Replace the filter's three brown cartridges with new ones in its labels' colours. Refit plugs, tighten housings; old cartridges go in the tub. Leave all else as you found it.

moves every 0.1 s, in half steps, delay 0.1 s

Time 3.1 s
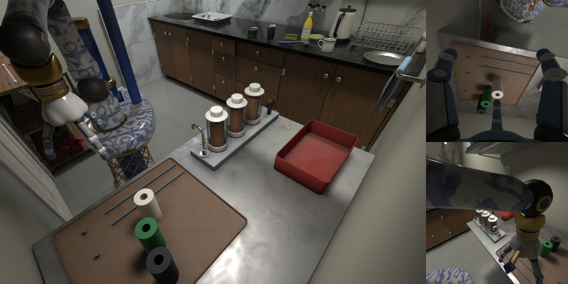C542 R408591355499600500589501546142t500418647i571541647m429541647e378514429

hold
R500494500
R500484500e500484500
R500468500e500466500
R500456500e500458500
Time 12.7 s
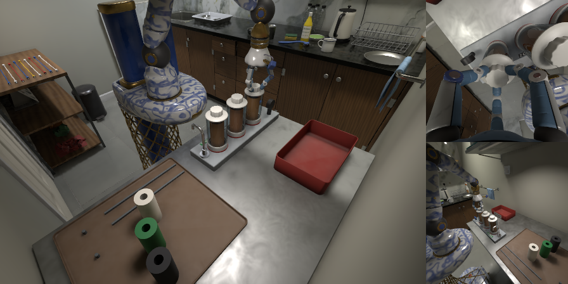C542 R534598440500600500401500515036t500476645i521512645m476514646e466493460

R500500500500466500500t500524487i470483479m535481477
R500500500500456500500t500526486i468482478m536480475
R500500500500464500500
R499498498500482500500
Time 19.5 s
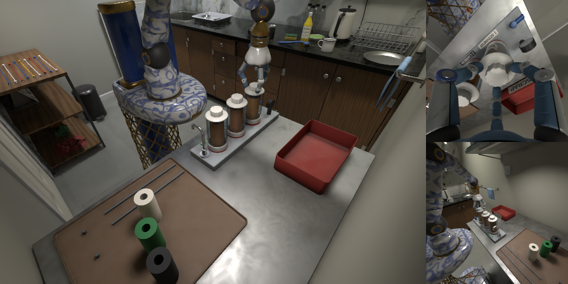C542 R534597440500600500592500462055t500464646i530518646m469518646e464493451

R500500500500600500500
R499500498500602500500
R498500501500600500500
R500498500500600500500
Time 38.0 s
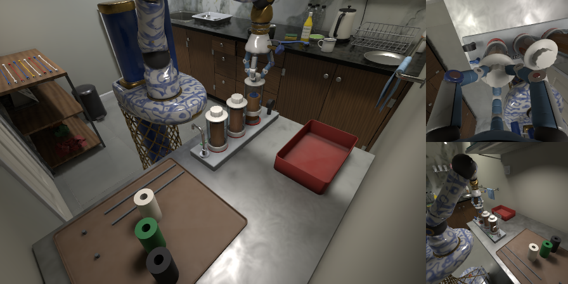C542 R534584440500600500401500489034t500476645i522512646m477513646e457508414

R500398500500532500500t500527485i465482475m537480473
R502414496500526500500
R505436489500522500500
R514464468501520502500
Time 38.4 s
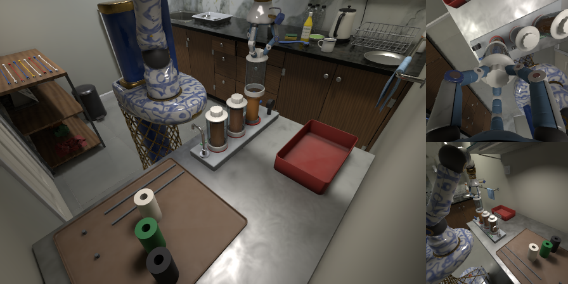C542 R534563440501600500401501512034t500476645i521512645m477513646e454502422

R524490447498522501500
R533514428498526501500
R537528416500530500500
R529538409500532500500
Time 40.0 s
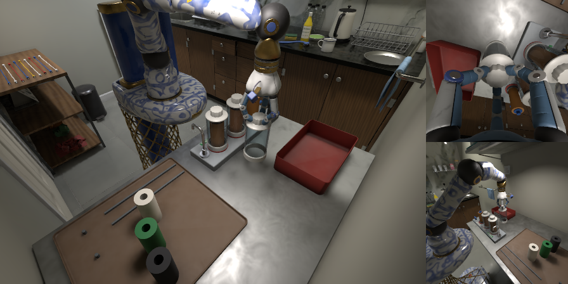C542 R528596381500600500448500585034t500477645i521512645m477513646e452515405

R499542498499512498500
R500528503
R498518501
R501508502
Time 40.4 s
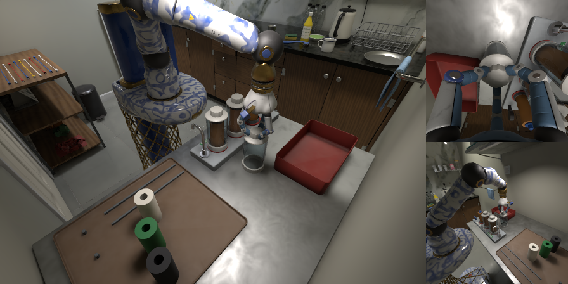C542 R527607380500600500457500590034t500477645i521512645m477513646e453518403

hold
hold
hold
R499500498500502500500t500514494i480491490m522489489
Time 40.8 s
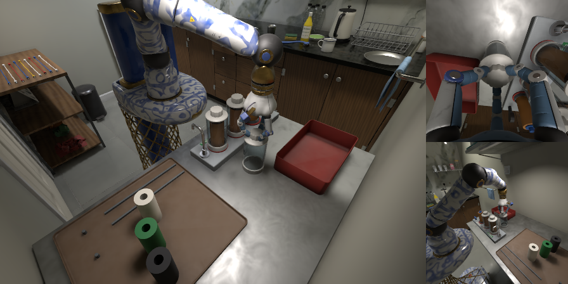C542 R527608381500600500457500590034t500477645i521512645m477513646e453518403

R500500500500504500500t500499500i499500500m501500500
R500500500500504500500i501500500m499500500
R498500501500504500500t500499500i501501500m499501500
R498500501500506500500t500499500i501501500m499501500
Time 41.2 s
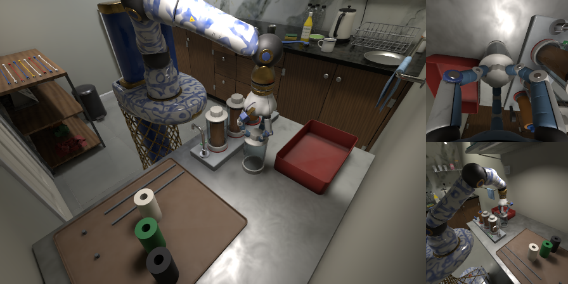C542 R527608380500600500459500591038t500474645i523513646m475514646e453518403

R500496500t500498500i502501500m499501500
R501476502500496500500t500490500i509505500m493504500
R500454507500490500500t500485501i512507500m490506500
R502448523
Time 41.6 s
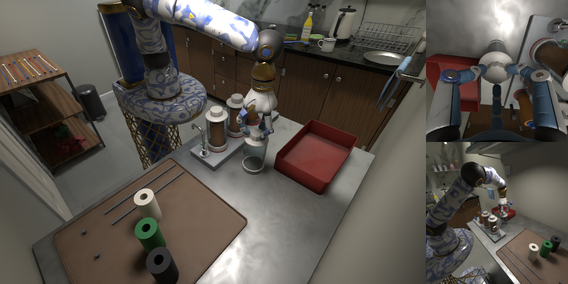C542 R527605381500600500460500592044t500471645i525514646m473515646e453517404

R504452541t500494501m495503500
R509456565
R509462586
R510470598501502502500i500500501
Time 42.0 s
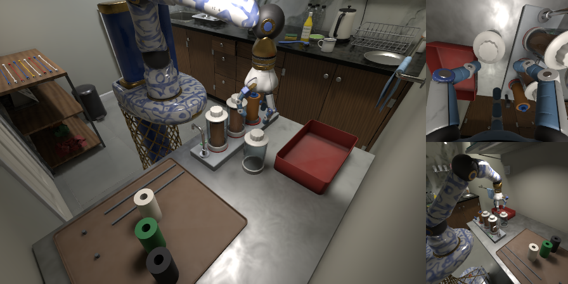C542 R528594392501600500457501590066t500459647i536520646m465520647e452510410

R512478601e505474535
R512486604
R510490602
R510496602
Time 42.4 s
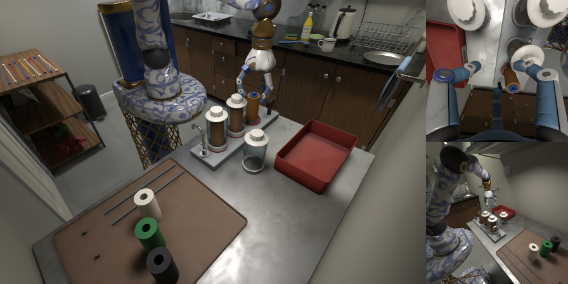C542 R530590412500600500458500591066t500460647i536520647m465520647e452503419

R512504601
R510516588500502500500
R509528572
R505534545
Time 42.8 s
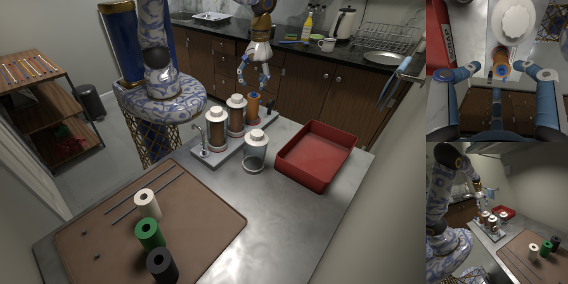C542 R533591434500600499459501591066t500460647i536520647m465520647e456499427

R502534523503500500500
R501520509
R500508503
hold
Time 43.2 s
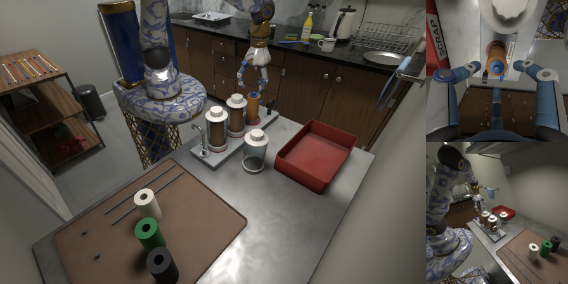C542 R533597441500600500459500591066t500460647i535520647m465520647e460501427

hold
hold
R503518500
R503538500
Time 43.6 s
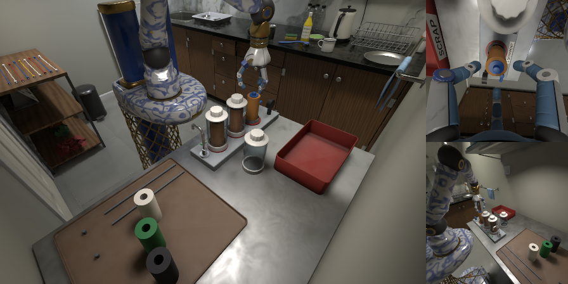C542 R533597441500600500459500591066t500460647i535520647m465520647e460501427

R503548500
R500548500
R499538498
R500528500
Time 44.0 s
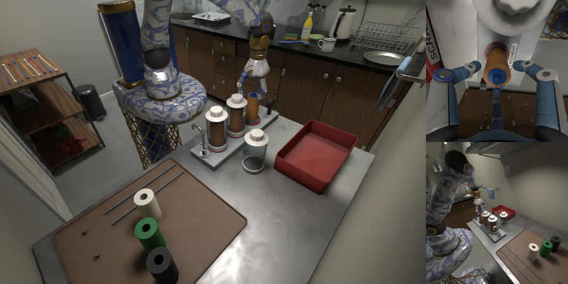C542 R534608441499600500459499591065t500460647i535520647m465520647e465504424

R500514500
hold
hold
hold
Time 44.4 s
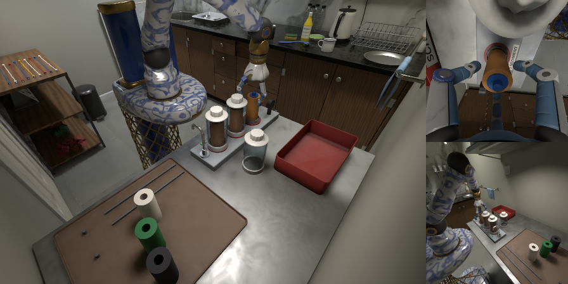C542 R534611441500600500459500591065t500460647i535520647m465520647e466505423

Rt500503500i497498500m502499500
Rt500508500i492496500m507496500
Rt500512500i489494500m510494500
Rt500502499i496498499m503498499
Rt500509497i488493495m512493496
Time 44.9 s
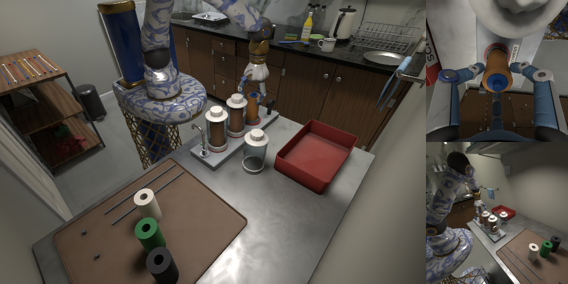C542 R534611441500600500459500591049t500468647i528516647m471516647e466505424

Rt500515494i480488490m520489491
R500496500t500522492i474485487m527485487
R500480500m525486488
R500462500m524486488
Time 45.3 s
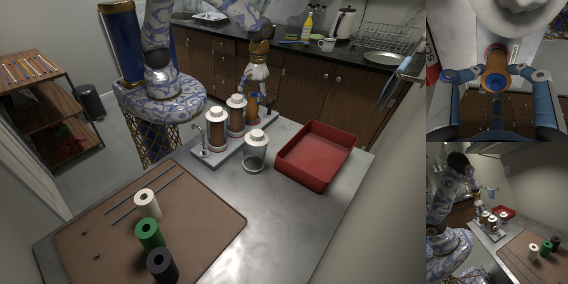C542 R534610441500600500459500591043t500470645i525515645m475515645e466505424

R501448502
R504442499
R519442496
R539446493
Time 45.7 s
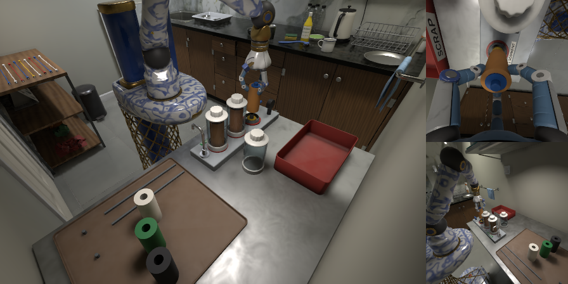C542 R535599440500600500459500591043t500470645i525515645m475515645e462502427

R564458490
R585472485
R594486478
R596496470
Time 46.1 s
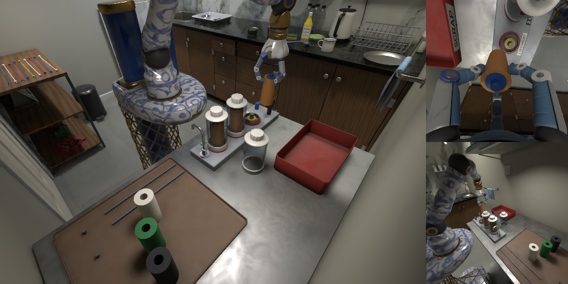C542 R547591438499600500459499591043t500470645i525515645m475515645e470506425

R592498458
R583500444i477485489m523485489
R570500429
R559500417499502496500
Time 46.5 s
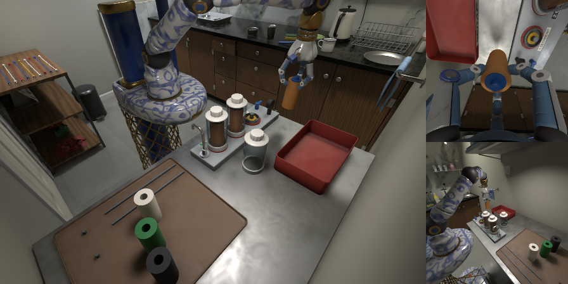C542 R569590427499600501459499591043t500470646i525515645m474515645e487519423

R548504408
R538512408
R532526419
R524538437
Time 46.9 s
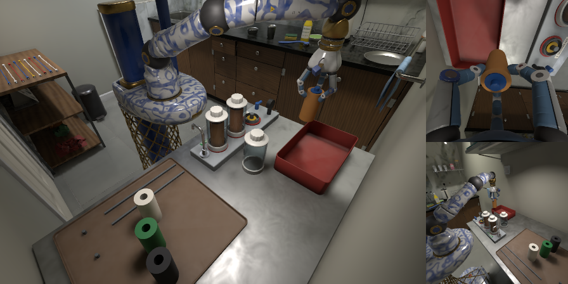C542 R578592410499600501460499592043t500470646i525515645m474515645e498533423

R515542458
R508540480
R504524492
R502508496
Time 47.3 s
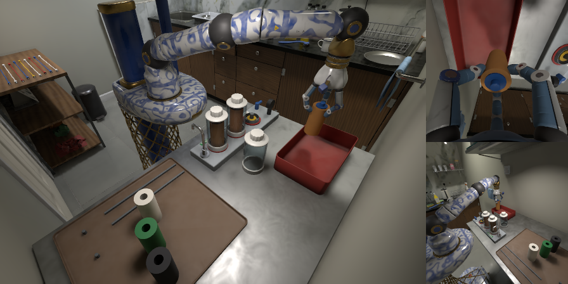C542 R582601401500600501460499592043t500470646i525515645m474515645e504543423

R499500498
hold
hold
hold
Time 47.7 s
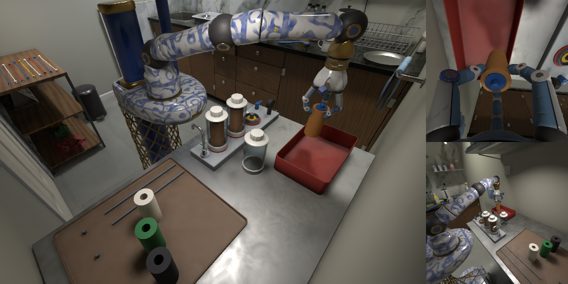C542 R582602400500600500460500592043t500470646i525515645m474515645e504544423

R497520502
R495544503
R497560502e491514477
R498566501
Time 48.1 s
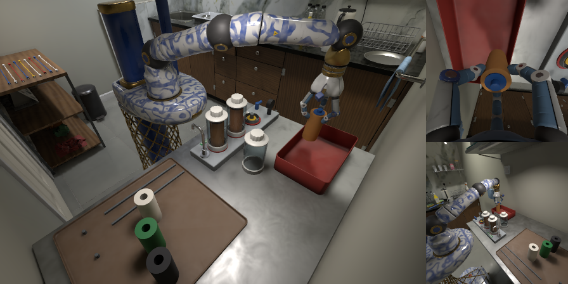C542 R582608401500600500460500592043t500470646i525515645m474515645e503544421

R498558501
R500542500
R500528500
R500520500i478485489m523484488
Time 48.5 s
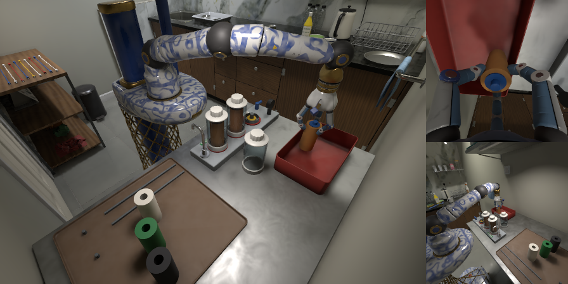C542 R582620401500600500460500592043t500470646i525515645m474515645e502548418

hold
hold
R500502500500502500500t500516494i483488492m518488492
R500500500500504500500t500505498i494496498m506496498
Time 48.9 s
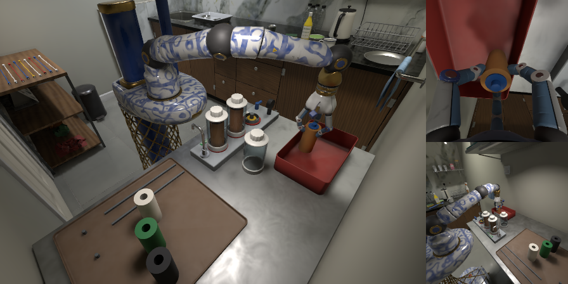C542 R581622401500600500460500592043t500470646i525514645m474514645e502549417

R500500500500504500500t500499500i501500500m499500500
R500496500500504500500t500499500i501501500m499501500
R498474501t500498500i501501500m499501500
R497448500t500498500i501501500m499501500
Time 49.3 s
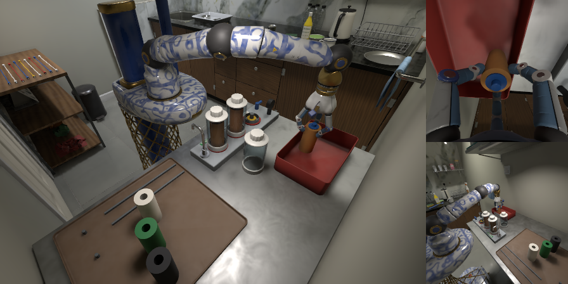C542 R581621401500600500463500593047t500468646i526516646m472516646e502548418

R493436497500504500500t500495500i506503500m495503500
R487436495501510502500t500493500i508504500m493504500
R471442486501512502500t500494501
R458446478500512500500i505502501m496502501
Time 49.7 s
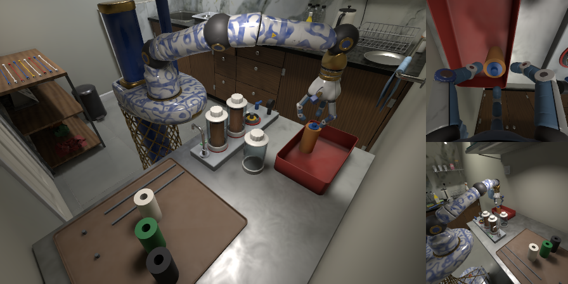C542 R580609400500600500466500594056t500463646i530518646m469518646e501543419

R443454471500512500500
R436462467500512500500e437454469
R424468460501514502500
R413472456501516502500
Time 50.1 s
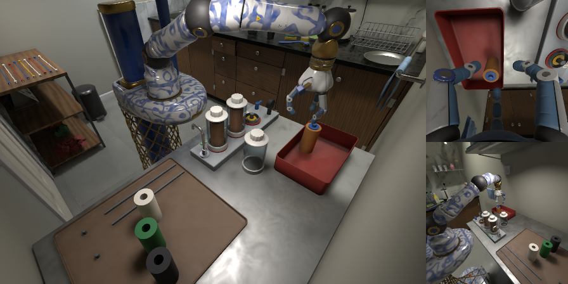C542 R569599394501600500475501597065t500460647i535520647m465520647e489531413

R406476453501518502500
R406480453501518502500
R406486453501518502500
R405490451501516502500
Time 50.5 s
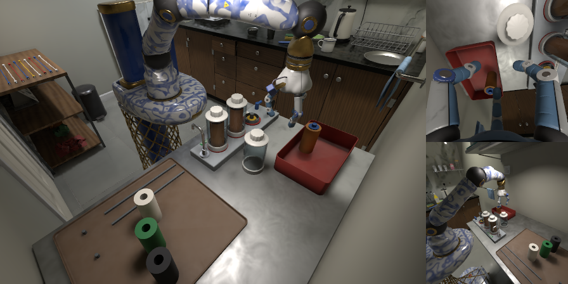C542 R546593383500600500490500600065t500460647i535520647m465520647e471521408

R405492451501516502500e429474493
R407494450500518500500e432478496
R405496451500518500500e435480501
R406496453501516502500e442482504
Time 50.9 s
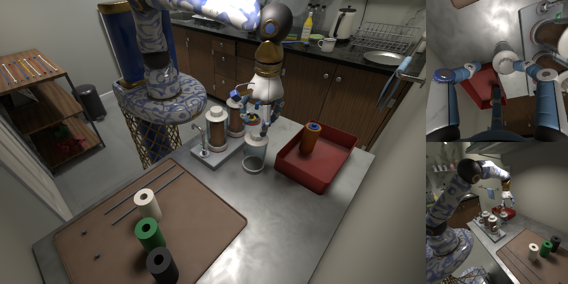C542 R525592372501600500504500600065t500460647i535520647m465520647e454514407

R405498451500516503500e445484504
R405500451500518503500
R404500450501518502500
R405502451500516500500
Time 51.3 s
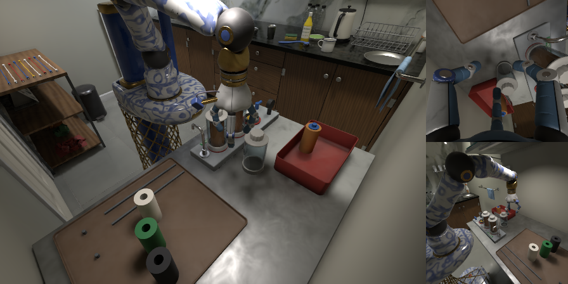C542 R507591362500600500515500599065t500460647i535520647m465520647e441510409

R405504451500516500500
R405504451500518500500
R404506450500518503500
R407508450500518503500
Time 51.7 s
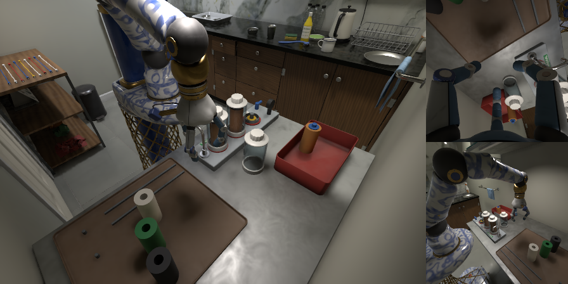C542 R483592350501600500530499596065t500460647i535520647m465520647e431509410

R407514450500518500500
R405516451500516500500e459520490
R409520454498516501500e462522487
R416526456498516501500
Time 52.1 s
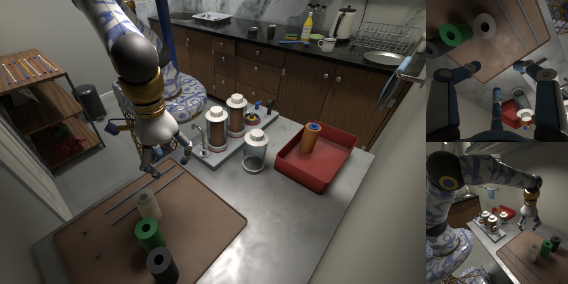C542 R464595340501600501540499592065t500460647i535520647m465520647e423512408

R428534463498514501500
R443538471498512501500
R465538481500510500500
R482536491500508500500
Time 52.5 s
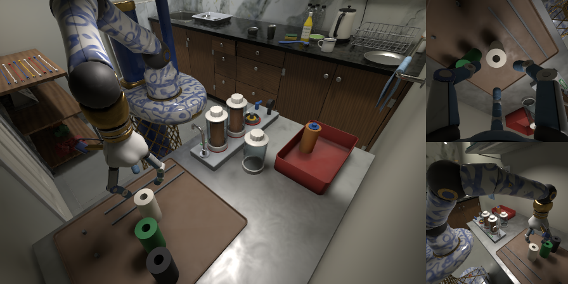C542 R447603331500600500551500586065t500460647i535520647m465520647e417518404

R492522496
hold
R500500500
R500500500
hold
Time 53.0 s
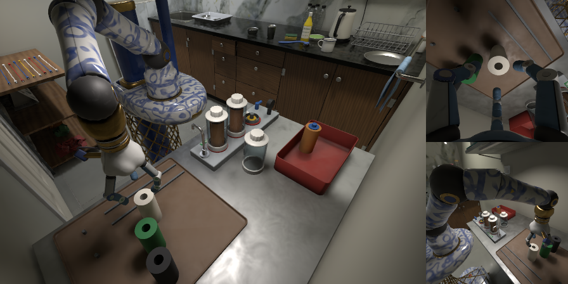C542 R446607331500600500553500585065t500460647i535520647m465520647e416520403

hold
R502520503
R506540505
R505550504
R501550502500502500500
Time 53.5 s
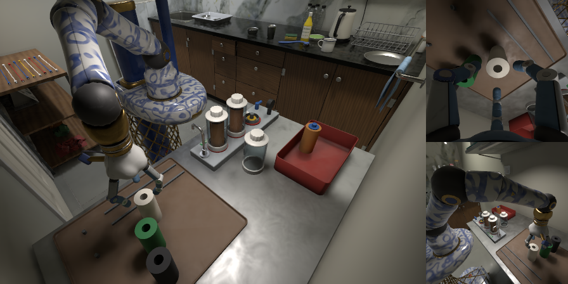C542 R446611331500600500553500585065t500460647i535520647m465520647e416521402

R500542500
R500528500
R500516500
hold
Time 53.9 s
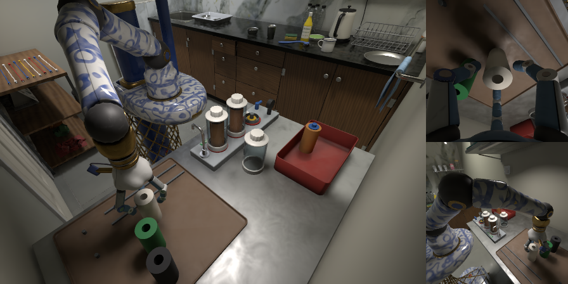C542 R446621331500600500554499584065t500460647i535520647m465520647e416525399

hold
hold
Rt500506500i495497500m505497500
Rt500511500i490495500m510494500
Rt500506500i495497500m505497500
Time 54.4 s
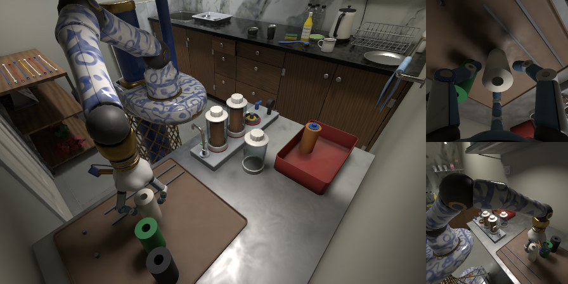C542 R446622331500600500554500584061t500462647i534519647m467519647e416525399

Rt500507498i491495497m509495497
Rt500514495i482490493m518490493
Rt500522492i473485487m527485487
R500486500500498500500t500522492i473485487m526485487
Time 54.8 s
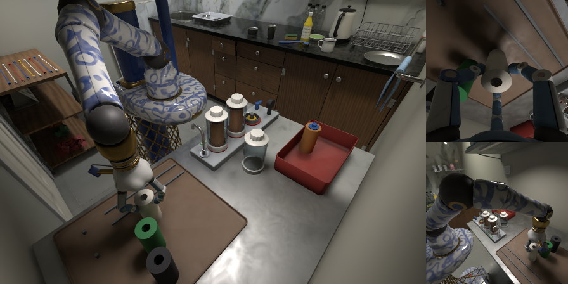C542 R446622331500600500554500584045t500470646i526515646m474515646e416525399

R501462502
R503442505500496500500
R511430509500490500500
R525428519500488500500e504470524
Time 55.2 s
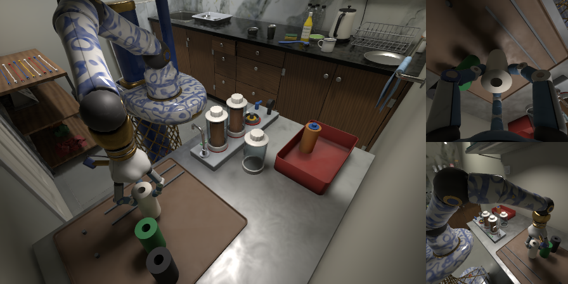C542 R447613332500600500551500586043t500471646i526515645m474515645e416522402

R541430530500488500500
R553436541501486502500
R567442551501484502500
R575448555502484499500
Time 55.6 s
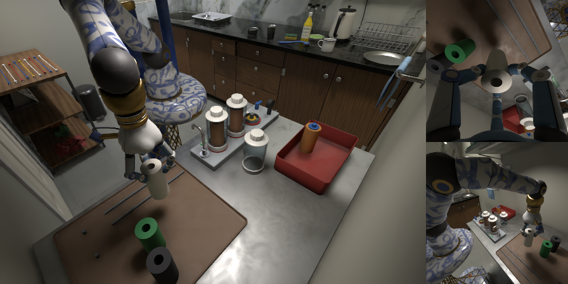C542 R457598339500600500542500591043t500471646i526515645m474515645e419514408

R577452558502484499500
R579456562502484499500
R581462563502484499500
R579464564500484500500
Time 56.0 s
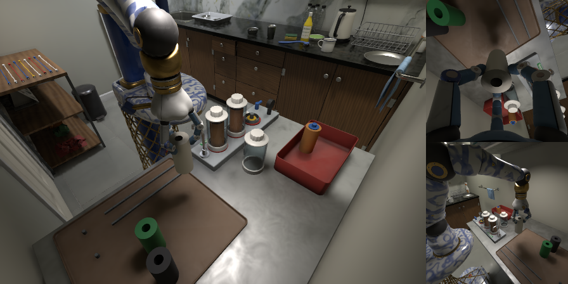C542 R474587353500600500530500595043t500471646i526515645m474515645e425506415

R577464566500484500500e525480522
R574464568502484499500
R572464572502484499500
R570464576502484499500
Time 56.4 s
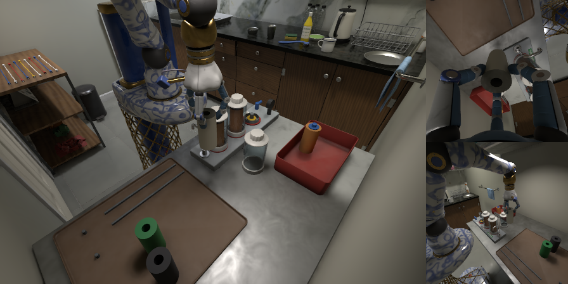C542 R491579368500600500519500598043t500471646i526515645m474515645e431501421

R567464578502484499500
R562464579503484500500
R560464583501484502500
R557464585500484500500
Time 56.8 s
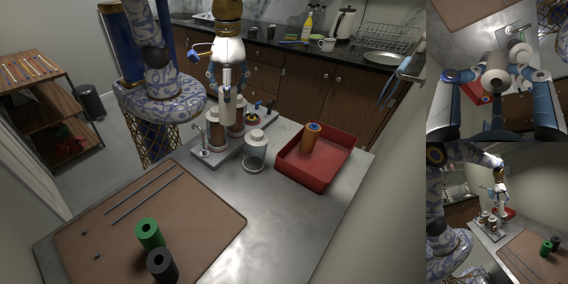C542 R506571385500600500506500600043t500471646i526515645m474515645e437496428

R553462590502484499500
R549464588502486499500
R546466590502484499500e516492526
R542472588502484499500e514494520
